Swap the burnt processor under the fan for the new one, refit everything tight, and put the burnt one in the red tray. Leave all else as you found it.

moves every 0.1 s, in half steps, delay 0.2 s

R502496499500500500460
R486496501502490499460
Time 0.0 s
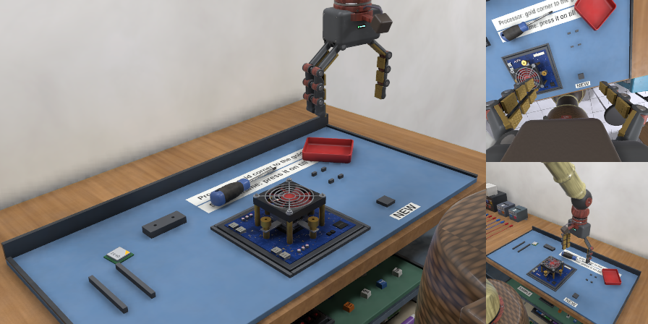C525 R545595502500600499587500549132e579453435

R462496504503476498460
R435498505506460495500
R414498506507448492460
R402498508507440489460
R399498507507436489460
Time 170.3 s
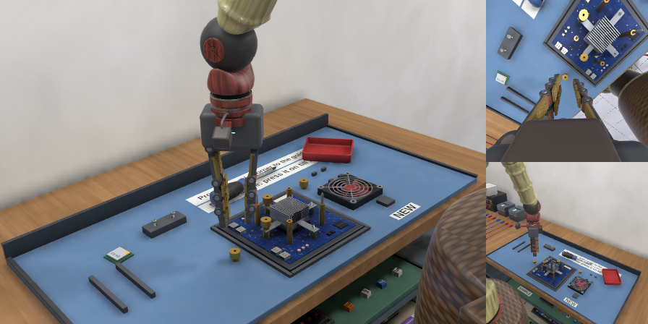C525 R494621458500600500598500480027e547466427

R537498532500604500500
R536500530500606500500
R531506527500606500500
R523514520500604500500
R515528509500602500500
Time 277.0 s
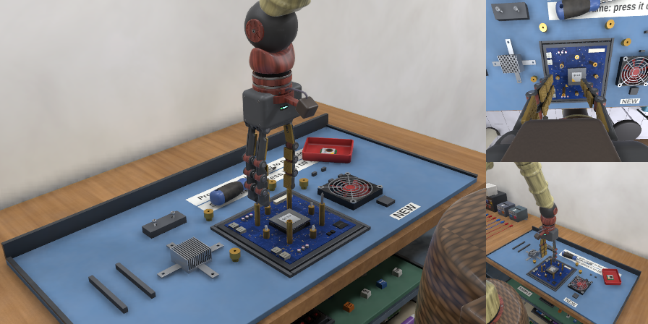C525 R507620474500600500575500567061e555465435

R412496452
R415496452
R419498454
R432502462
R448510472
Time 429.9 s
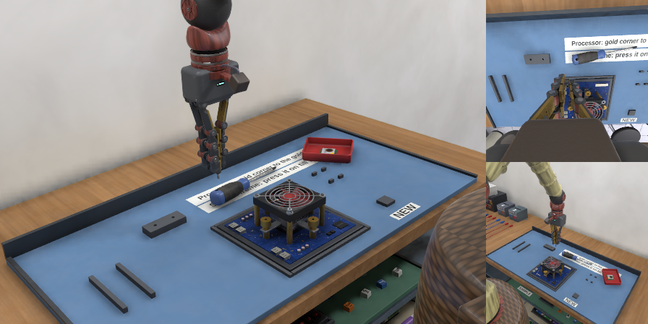C525 R486614492499600500575501567008e543472442

R603498511
R593498509
R568502506
R542508502
R518510501
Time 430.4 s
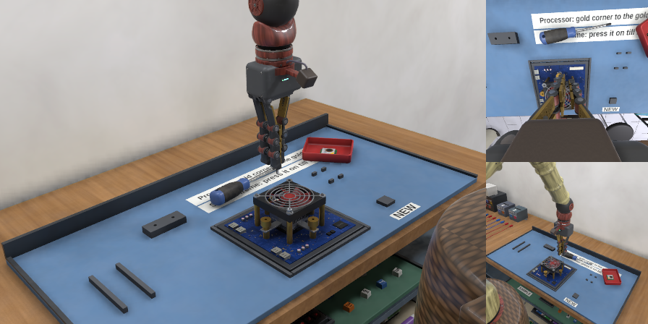C525 R512614494499600500575501567008e558465443

R507508499
R503504500
hold
hold
hold
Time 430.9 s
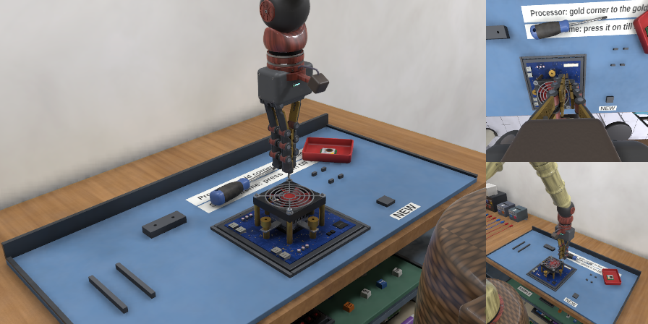C525 R516617495500600500575500567008e559466444

R502500499
R502502499
R502504499
R503504500
hold
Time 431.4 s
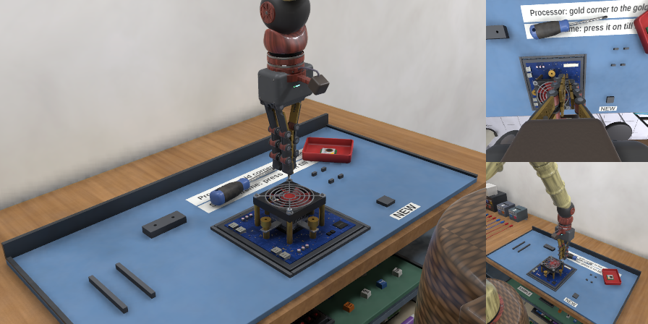C525 R516617495500600500575500567008e559466444

hold
hold
hold
R502504499
R502512499
R502514499
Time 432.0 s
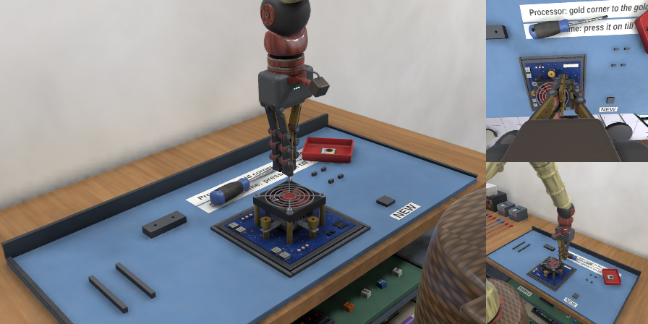C525 R516618495500600500575500567008e558467444

R502510499
R502508499
R503506500
R503502500
hold
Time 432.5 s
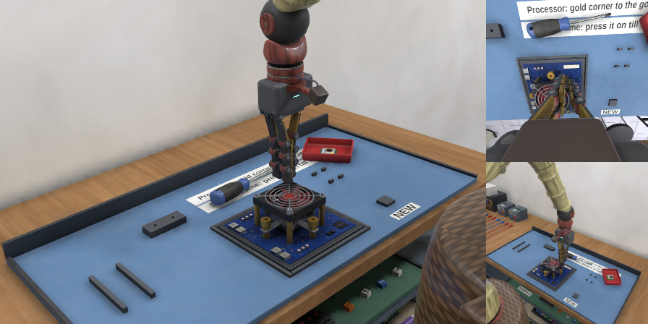C525 R516622495500600500575500567008e557469446

hold
R503498500500500500510
R503498500500500500508
hold
R503498500501500502500
hold
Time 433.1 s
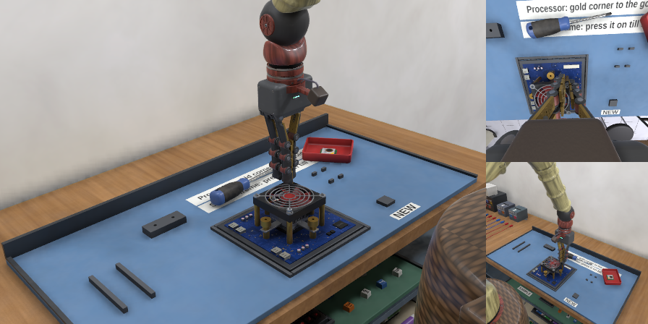C525 R516622495500600500575500567008e557469446

hold
hold
hold
hold
hold
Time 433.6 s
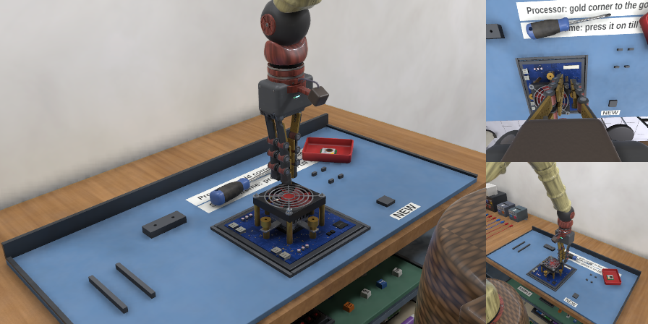C525 R516622495500600500575500567016e557469446

R503474498
R502452499500496500500
R491450505505478496500
R477466510507456492532
R458484520509438488500
R442494527509430485500
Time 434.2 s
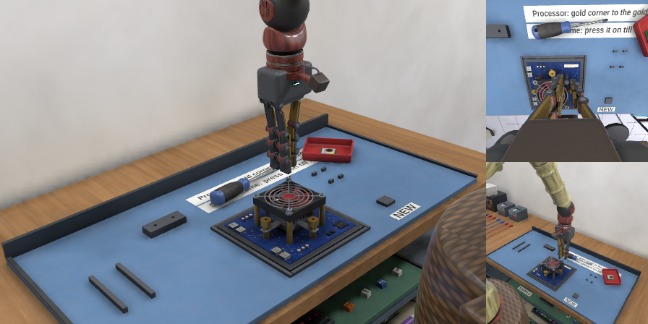C525 R515615495501600501570499571016e559465443

R437498529508428484500
R437496529508426484500
R441494528506426482500
R442496527505428481500
R447506523504430479500
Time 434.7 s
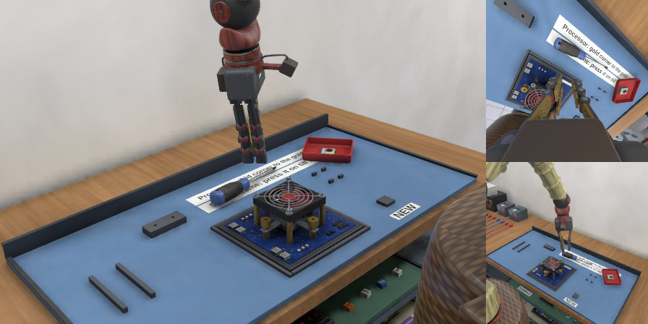C525 R500614502510599511514487598024e548470444

R456518522503430478500
R473534514500430474500
R488548507500432474500
R498550501500442477500
R503540500499456483500
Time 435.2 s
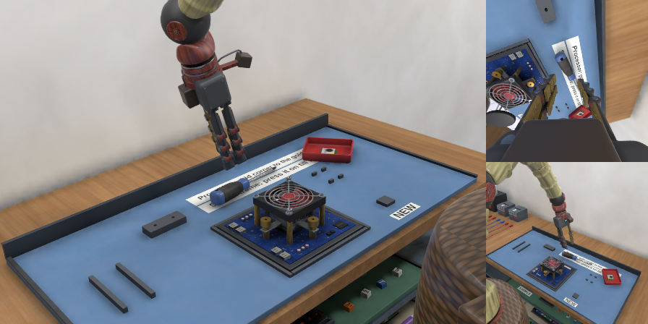C525 R487618508520595523449490585048e535479446

R504522499500474490500
hold
hold
hold
R503512500
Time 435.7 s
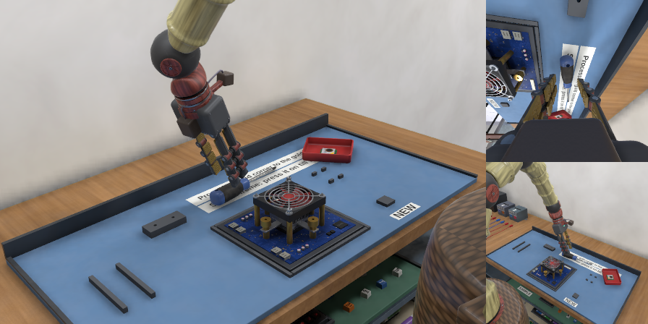C525 R486627509524593529422500563048e529486446

R501528502
R503536500
R501532502
R503526500
R503520500
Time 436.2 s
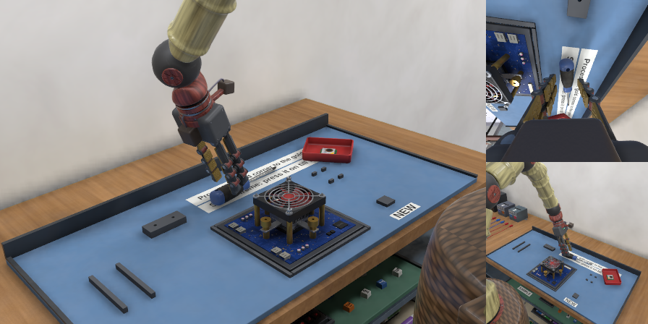C525 R486633509524593529422500563048e527489448

R503512498
hold
hold
R503494500500500500482
hold
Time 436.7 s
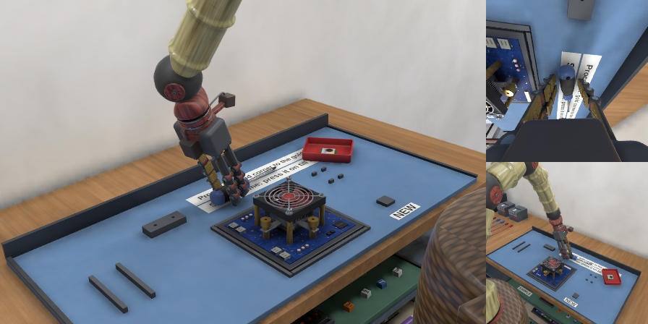C525 R486638509524593529423500563048e526493449

hold
hold
hold
hold
hold
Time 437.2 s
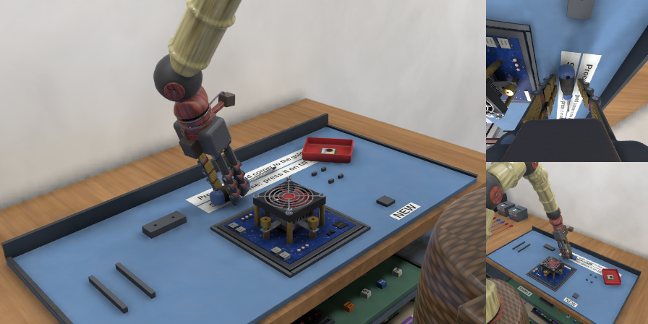C525 R487638509524593529423500563046e526492449

hold
hold
R503498498500500500496
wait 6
R503472498
R503444498498500501500
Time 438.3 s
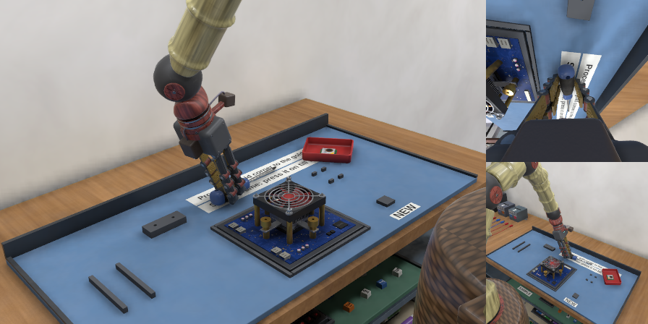C525 R487638509524593529422500563033e526492449

R500412497495500506500
R501396492487502510500
R499390483478502517500
R497398477468500525500
R497410470462500530500
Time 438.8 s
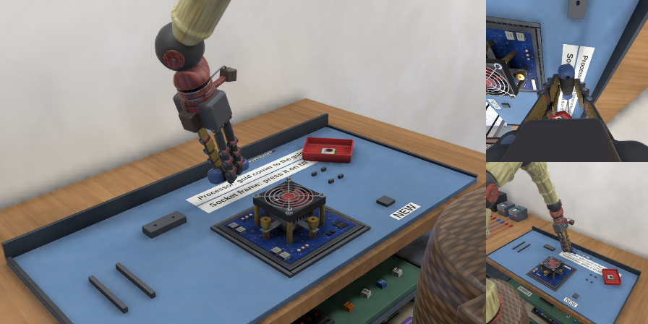C525 R487623508520595525423500563033e533481446

R496422465462500532500
R493434462463500531500
R494446459463500531500
R492456458461498531500
R494462457462498532500
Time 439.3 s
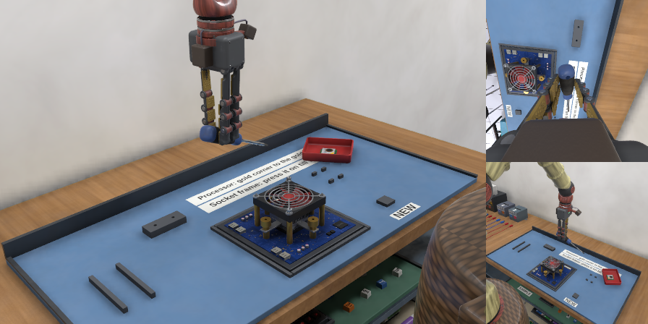C525 R485601500495600495423499564033e549467445

R494466457462500532500
R494470454462500532500
R493472452462500532500
R493474452462500532500
R495476451462500532500
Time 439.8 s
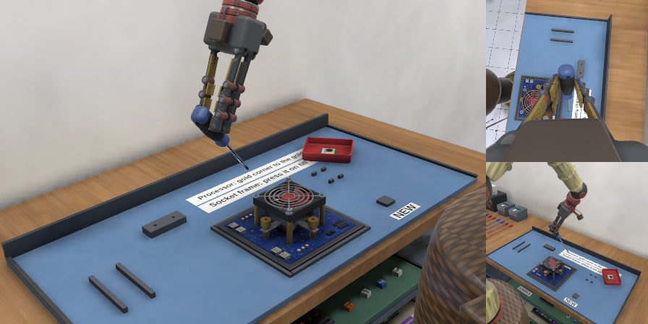C525 R483592488469588463423500564033e556466449

R496478452462500532500
R496482452463498531500
R497492457464498528500
R497512467470500523500
R498534478479500516500
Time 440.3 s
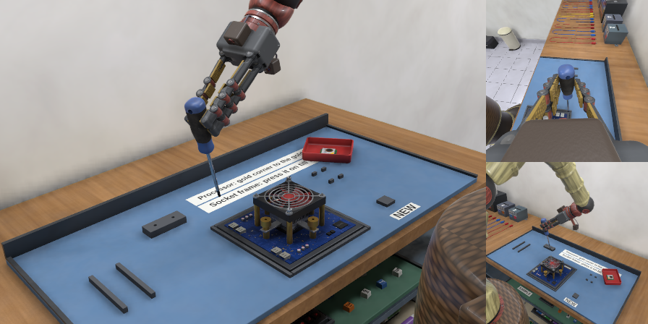C525 R481587475447556437423499564033e558473458

R500546487490500510500
R502550493
R504546499
R504536499
R504520499
